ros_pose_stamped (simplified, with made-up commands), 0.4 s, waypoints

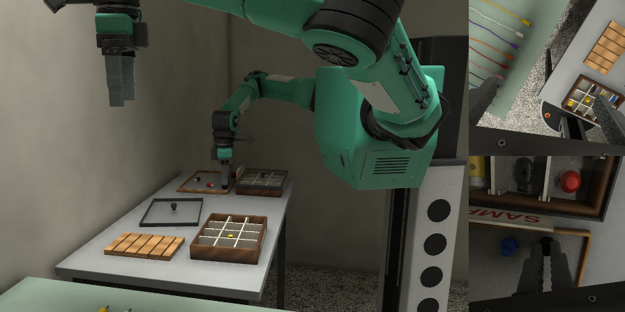R 413 -293 34, 0 0 -100, 2 100 0, 9. L 622 342 374, 0 0 -100, 0 -100 0, 110. Camera 508 1000 419, -10 -97 -22, -99 10 -1
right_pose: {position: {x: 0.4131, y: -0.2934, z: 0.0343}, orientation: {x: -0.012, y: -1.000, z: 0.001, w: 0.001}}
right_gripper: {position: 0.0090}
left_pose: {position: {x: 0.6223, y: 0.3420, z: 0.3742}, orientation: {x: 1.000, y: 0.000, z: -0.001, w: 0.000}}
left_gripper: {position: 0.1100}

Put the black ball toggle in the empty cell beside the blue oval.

right_pose: {position: {x: 0.4131, y: -0.2936, z: 0.0633}, orientation: {x: -0.012, y: -1.000, z: 0.001, w: -0.001}}
right_gripper: {position: 0.0002}
left_pose: {position: {x: 0.6223, y: 0.3419, z: 0.3743}, orientation: {x: 1.000, y: 0.000, z: -0.001, w: 0.000}}
